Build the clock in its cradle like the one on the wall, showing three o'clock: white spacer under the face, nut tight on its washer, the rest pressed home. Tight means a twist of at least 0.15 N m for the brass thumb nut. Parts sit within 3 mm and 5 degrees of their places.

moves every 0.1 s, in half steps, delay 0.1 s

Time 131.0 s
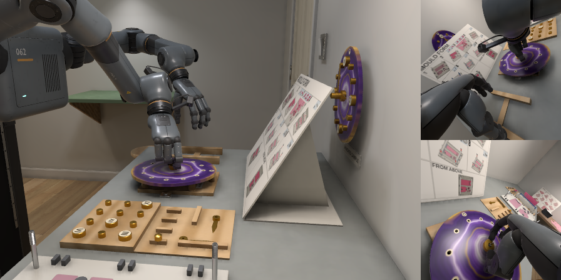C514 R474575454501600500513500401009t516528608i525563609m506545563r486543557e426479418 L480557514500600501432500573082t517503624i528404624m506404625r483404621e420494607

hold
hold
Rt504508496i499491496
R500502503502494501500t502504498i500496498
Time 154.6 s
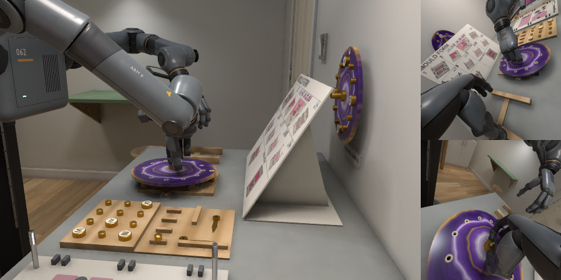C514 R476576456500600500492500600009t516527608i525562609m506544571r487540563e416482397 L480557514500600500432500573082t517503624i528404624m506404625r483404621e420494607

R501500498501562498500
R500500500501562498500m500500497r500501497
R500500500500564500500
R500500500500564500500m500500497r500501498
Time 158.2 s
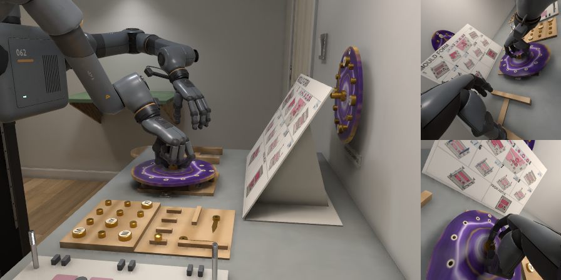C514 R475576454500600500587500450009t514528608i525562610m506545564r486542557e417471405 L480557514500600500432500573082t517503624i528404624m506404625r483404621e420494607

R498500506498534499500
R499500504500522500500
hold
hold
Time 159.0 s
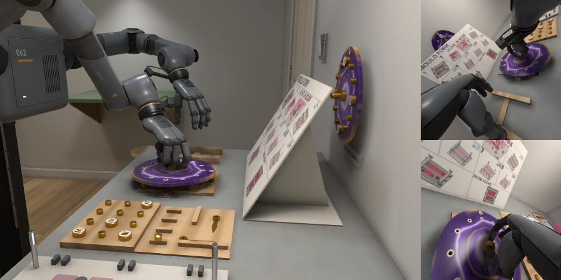C514 R475576454500600500565500424009t514528608i525562610m506545564r486542557e421473410 L480557514500600501432500573082t517503624i528404624m506404625r483404621e420494607

R501500506500538500500
R499500504500536500500
R499502504500522500500
hold
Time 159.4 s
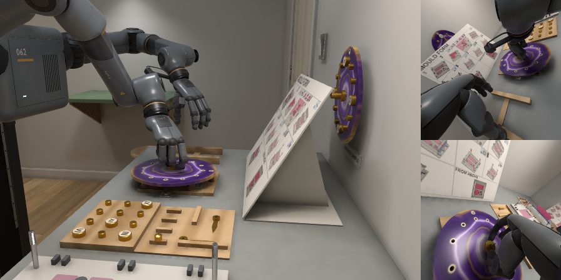C514 R474576454500600500543500410009t513528608i525562610m506545564r486542557e424474415 L480557514500600500432500573082t517503624i528404624m506404625r483404621e420494607

Rt511514493i499484490
hold
Rt508511496i499488493
Rt503504499i500495498
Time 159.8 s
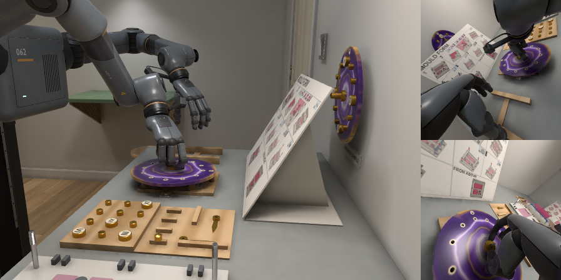C514 R474576454500600500543500410009t514528608i525562610m506545564r486542557e424475416 L480557514500600500432500573082t517503624i528404624m506404625r483404621e420494607

Rt499500500i500501500
R500500503t499498500
R500500503500502500500i500502500
Rt500497500i500502500
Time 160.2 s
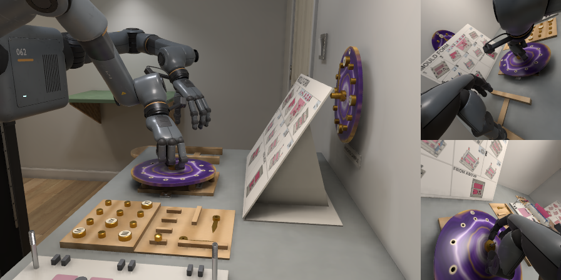C514 R474576455500600500542500409010t513527608i525564610m506545564r486542557e424475416 L480557514500600500432500573082t517503624i528404624m506404625r483404621e420494607

Rt501494500i501507499m500500502r500499502
Rt503496500i501507499m500499505r500499505
Rt503498500i500504499m500498507r500499505
Rt503500500m500499507r500499506
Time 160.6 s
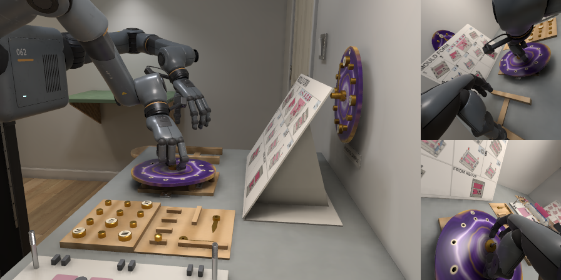C514 R474576455500600500542500409019t515522608i526571609m506544567r487541560e425475416 L480557514500600500432500573082t517503624i528404624m506404625r483404621e420494607

Rm500500506r500499505
hold
R500498500r500500502
R500488500
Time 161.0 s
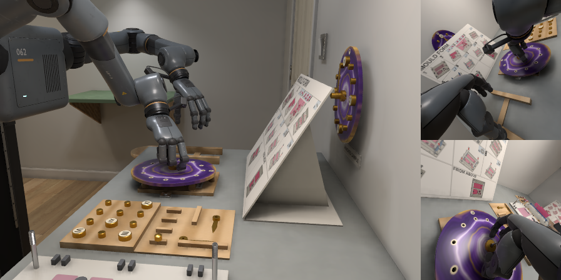C514 R474576455500600500542500409018t517522608i526571609m506544574r487540566e425475416 L480557514500600500432500573082t517503624i528404624m506404625r483404621e420494607

R500476500r500500501
R500466500
R497462495
R487470471500490500500e471470469
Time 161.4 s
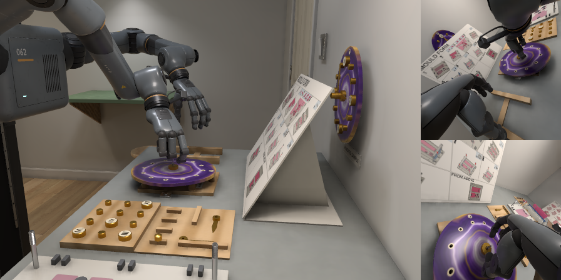C514 R474570455500600500542500409018t517522608i526571609m506544574r487540567e423473415 L480557514500600500432500573082t517503624i528404624m506404625r483404621e420494607

R474482443500478500500e454470442
R462492417502466501500e434476416
R455502404502456501500e414500387
R453508405502448501500e392536366
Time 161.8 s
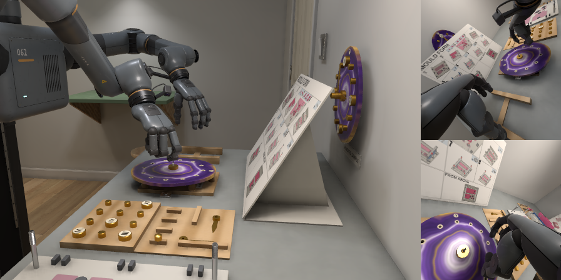C514 R468567441500600500559500419018t517522608i526571609m506544574r487540567e413467403 L480557514500600500432500573082t517503624i528404624m506404625r483404621e420494607

R452510410502444501500e369560370
R457510413502444501500e349568388
R460512416500444500500e342562418
R461512412500444497500e339542451
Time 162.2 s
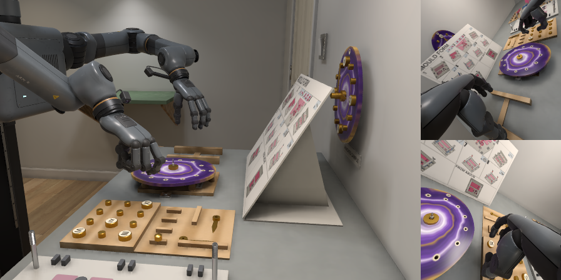C514 R458569421499600501587501450018t517522608i526571609m506544574r487540567e386478376 L480557514500600500432500573082t517503624i528404624m506404625r483404621e420494607

R459514410501444498500
R456518408502444501500
R458520406500446500500
R459524408500454500500
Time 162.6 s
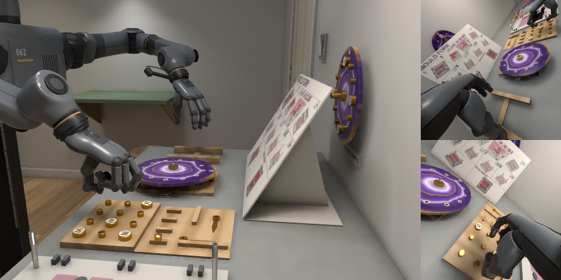C514 R448573401500600500600500491018t517522608i526571609m506544574r487540567e354484370 L480557514500600500432500573082t517503624i528404624m506404625r483404621e420494607

R463524416500460500500
R474526437500472500500
R483528461500482500500
R491520480
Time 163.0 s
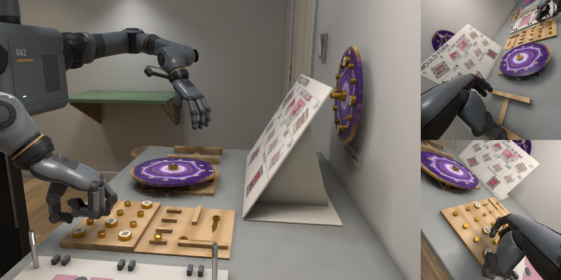C514 R441578385500600501599499516018t517522608i526571609m506544574r487540567e341484372 L480557514500600500432500573082t517503624i528404624m506404625r483404621e420494607

hold
R500500500
hold
Rt501502500i500498500
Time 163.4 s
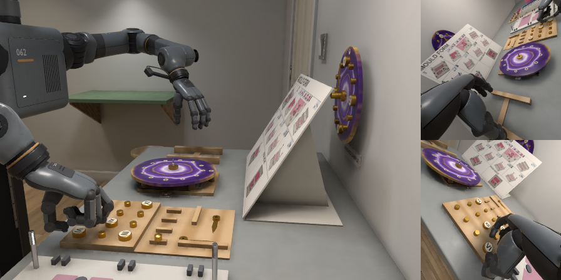C514 R440580383500600501598500518018t517522608i526571609m506544574r487540567e342484372 L480557514500600500432500573082t517503624i528404624m506404625r483404621e420494607

R501508498t501505500i500495500
R501516498
R500514500t500503500i500495500
R500508500i500495500
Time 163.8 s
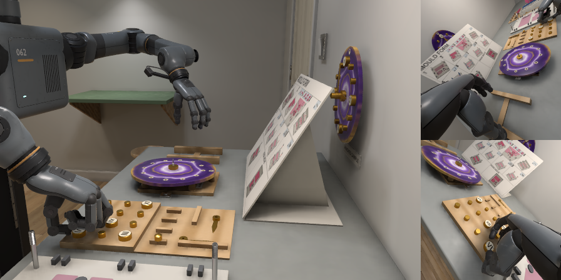C514 R441582383500600500598500518012t518526608i526566609m506544574r487540567e343484372 L480557514500600500432500573082t517503624i528404624m506404625r483404621e420494607

Rt500501500i500495500
Rt500497500i500495500
Rt500499500i500499500
Rt500504498i500497498r500500499
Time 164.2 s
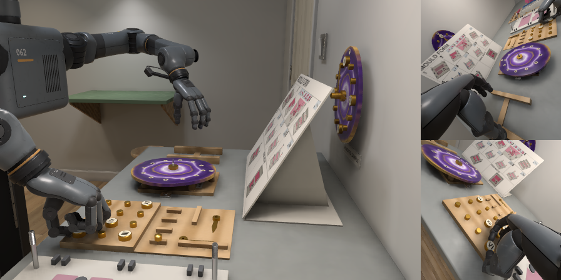C514 R441583383500600500598500518010t517526608i525561609m506544574r487540567e344484371 L480557514500600500432500573082t517503624i528404624m506404625r483404621e420494607

Rt501510496i500492495m500500497r500500497
Rt501514495i499488493
Rt502512496m500500497r500500497
Rt502513495i499486493m500500497r500500497
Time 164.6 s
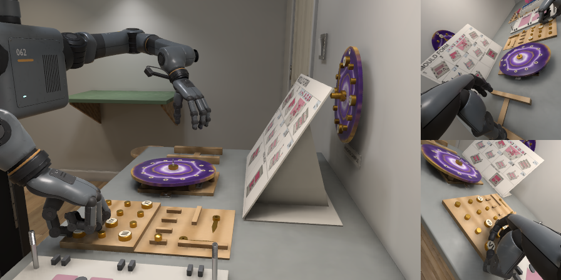C514 R441583383500600500598500518007t517528607i525561609m506544572r487540564e344484371 L480557514500600500432500573082t517503624i528404624m506404625r483404621e420494607

R500492500m500500497r500500497
R500482500m500500497r500500497
R500472500
R500464503t503513494m500500497r500501497
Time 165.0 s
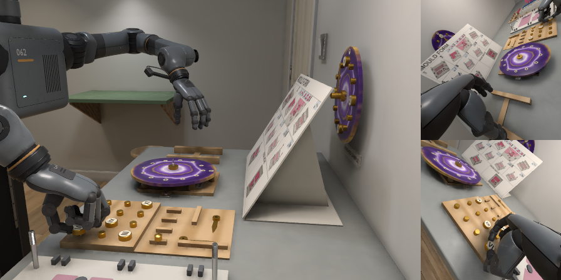C514 R441580383500600500598500518007t516528608i525560610m506544568r487540560e343484372 L480557514500600500432500573082t517503624i528404624m506404625r483404621e420494607

R504462527
R512464559i499486491m500500497r500501498
R519472585500502500500
R522480603
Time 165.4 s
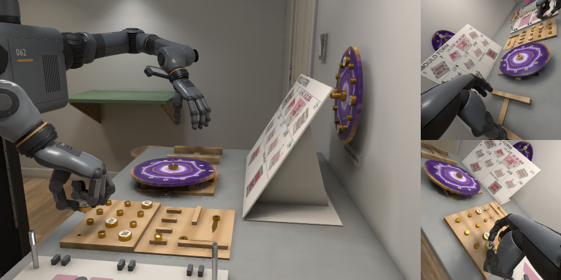C514 R442572391500600500598500518007t516529608i525561610m506544565r487542557e340484373 L480557514500600500432500573082t517503624i528404624m506404625r483404621e420494607

R519488588500502500500m500501499r500501499
R512494559498502499500
R507496542500502500500
R508496538
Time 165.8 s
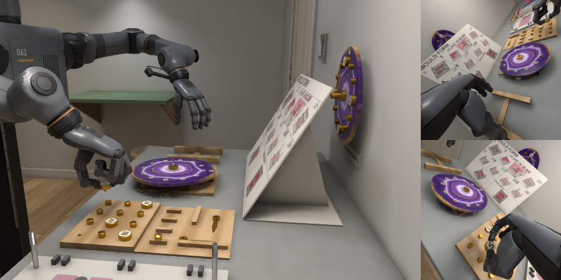C514 R446570408500600500599500516008t517529608i525561610m506545564r486542556e347484371 L480557514500600500432500573082t517503624i528404624m506404625r483404621e420494607

R508496538501502498500
R509496543e539486503
R515496564500502500500e572464507
R522494593497504500500e614444518
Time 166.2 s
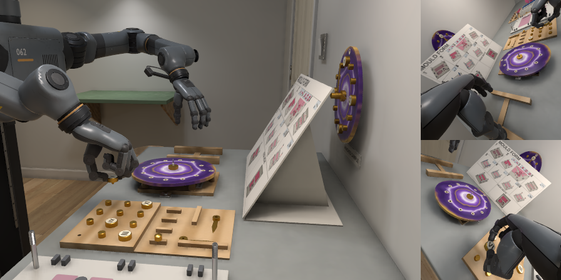C514 R448569417500600501599500515008t517529608i525561610m506545564r486543556e353483370 L480557514500600500432500573082t517503624i528404624m506404625r483404621e420494607

R526496611497506500500e639432535
R523500614500506500500e634450544
R522504613500504500500e621488542
R519508606e607522536
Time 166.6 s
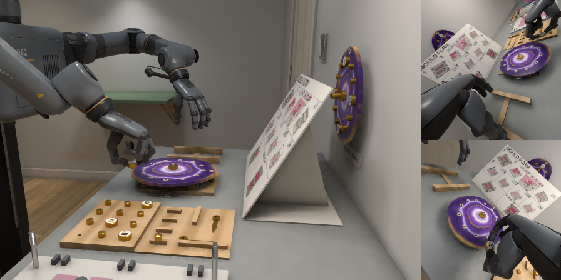C514 R454569441500600499599500512008t517529608i525561610m506545564r486543556e380472377 L480557514500600500432500573082t517503624i528404624m506404625r483404621e420494607

R514516578e579538523
R509522543503502500500
R503518518
R501506506501500498500
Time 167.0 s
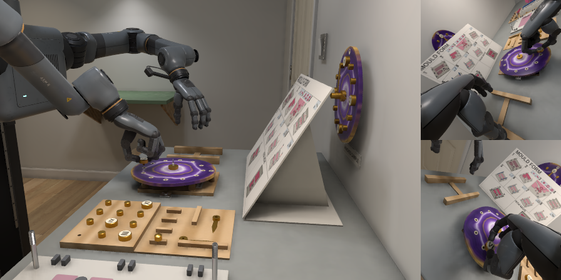C514 R457573456499600500599501511008t517529608i525561610m506545564r486543556e398477383 L480557514500600500432500573082t517503624i528404624m506404625r483404621e420494607

hold
hold
R500502500
R499506502500498500500
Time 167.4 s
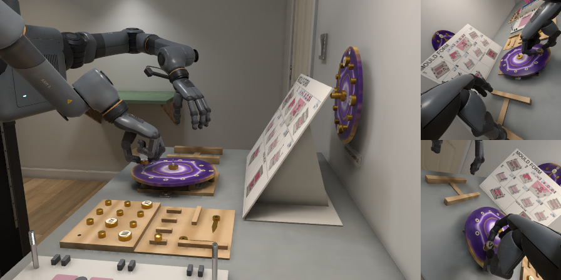C514 R457573456500600500599500511008t517529608i525561610m506545564r486543556e399478383 L480557514500600500432500573082t517503624i528404624m506404625r483404621e420494607

R499508502
R499510502
R499510502
R500508500
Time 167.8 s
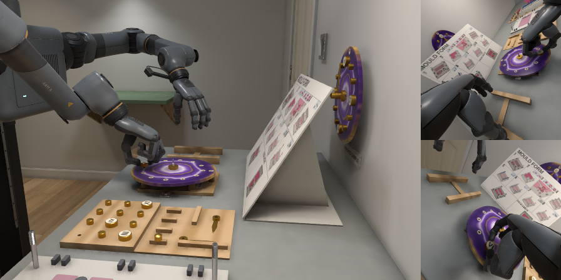C514 R457575456500600500599500512008t517529608i525561610m506545564r486543556e400479383 L480557514500600500432500573082t517503624i528404624m506404625r483404621e421494607

hold
hold
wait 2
Rt502507497i499492495
Rt500501500i500499500
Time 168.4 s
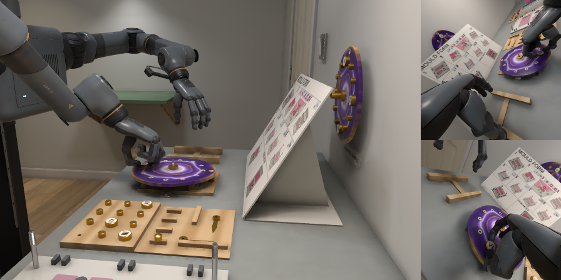C514 R457576456500600500599500512008t517529608i525561610m506545564r486543556e401480383 L480557514500600500432500573082t517503624i528404624m506404625r483404621e420494607

R500500500t500499500i500501500
Rt500498500i500502500
Rt500497500i500502500
Rt500497500i500503500
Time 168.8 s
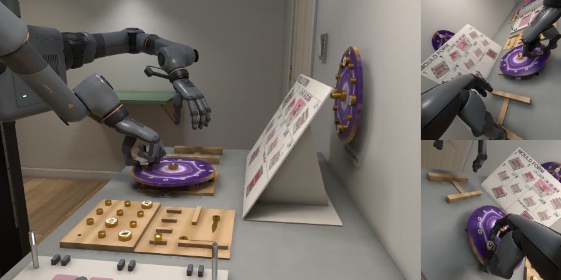C514 R457576456500600500599500512010t516527608i525562610m506545564r486543556e401480383 L480557514500600500432500573082t517503624i528404624m506404625r483404621e420494607

Rt500496500i500506500m500499504r500499503
Rt501499500m500500506r500499505
Rt501501500i500502499m500500506r500499505
Ri500500499m500500506r500499506
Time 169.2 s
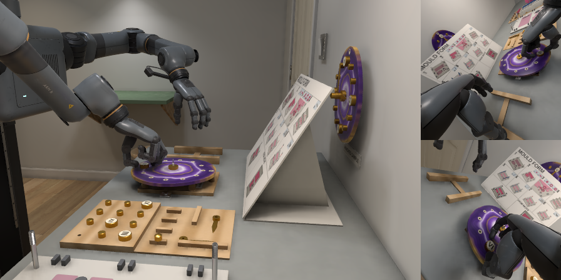C514 R457576456500600500599500512016t517524608i526568610m506544568r487541560e401480383 L480557514500600500432500573082t517503624i528404624m506404625r483404621e420494607

Rm500500505r500499505
Rm500500504r500499504
R500498500
R500496500
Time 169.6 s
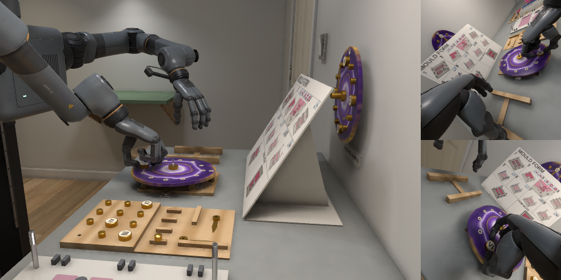C514 R457576456500600500599500512014t517525608i526567609m506544574r487540566e401480383 L480557514500600500432500573082t517503624i528404624m506404625r483404621e420494607

R500490500
R500480500
R499474486500498500500
R495474455500496500500
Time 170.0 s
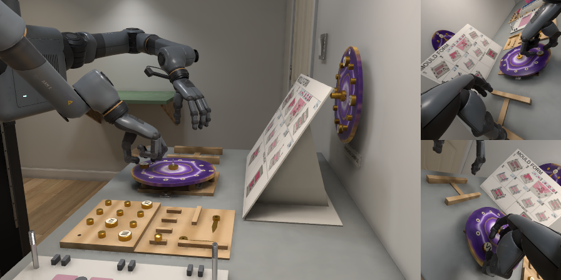C514 R457573456500600500599500512014t517525608i526567609m506544575r487540566e400478383 L480557514500600500432500573082t517503624i528404624m506404625r483404621e420494607

R495482424500492500500e411504454
R493492401502486501500e388522448
R491502387502484501500e383524457
R492504386500482500500e392520471
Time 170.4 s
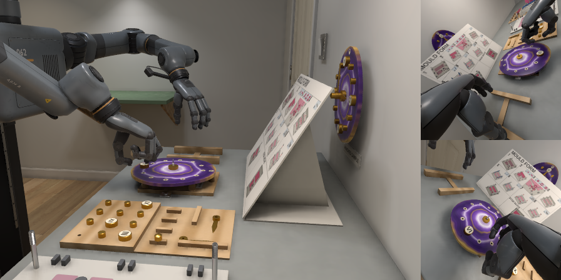C514 R456570438500600501598500519014t517525608i526567609m506544575r487540566e382479374 L480557514500600500432500573082t517503624i528404624m506404625r483404621e420494607

R493508388499480502500e407516484
R494510387499478502500
R494512387500478500500
R492516386498480499500
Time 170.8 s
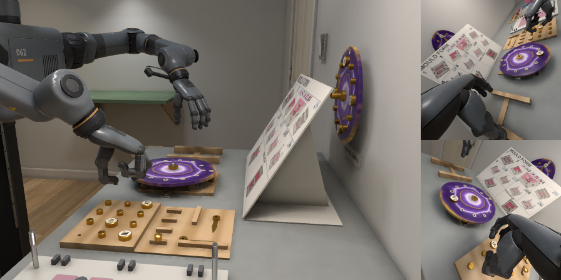C514 R454572413500600501594500534014t517525608i526567609m506544575r487540566e361482370 L480557514500600500432500573082t517503624i528404624m506404625r483404621e420494607

R491520387499482502500
R491522390499482502500
R494524410499486502500
R497528441499492502500
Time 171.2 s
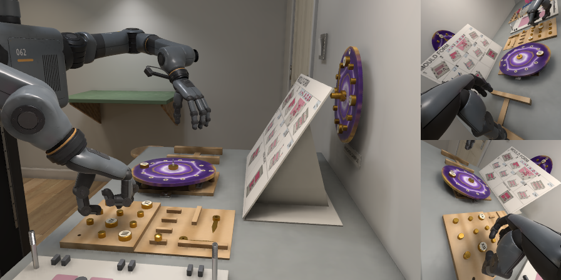C514 R452576388501600500589499545014t517525608i526567609m506544575r487540566e355482370 L480557514500600500432500573082t517503624i528404624m506404625r483404621e420494607

R498524467500494500500
R497512487
hold
hold
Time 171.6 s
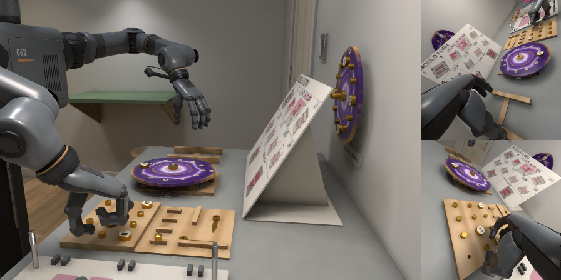C514 R451580382501600500587499548014t517525608i526567609m506544575r487540566e358483370 L480557514500600500432500573082t517503624i528404624m506404625r483404621e420494607

hold
R500510500t500505500i500495500
R500520500
R502516501i500495500
